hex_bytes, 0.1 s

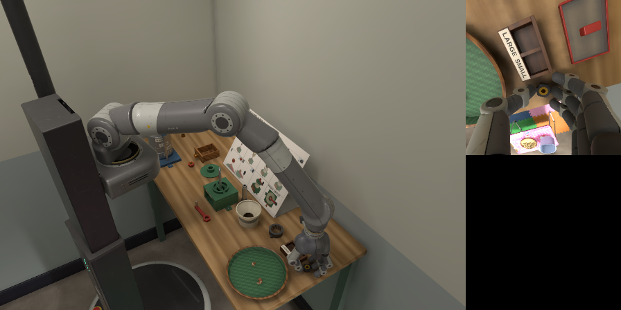R 244 1037 733, 0 100 0, 99 0 13, 29, tips 0 -27 176, 30 24 178, 0 25 178, -30 24 178. Camera 1863, -1 60 80, 100 1 0

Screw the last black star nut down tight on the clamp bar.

8007FB7C18008007F2EB88008207FA8007F17FF8007F27FF8007F07FF
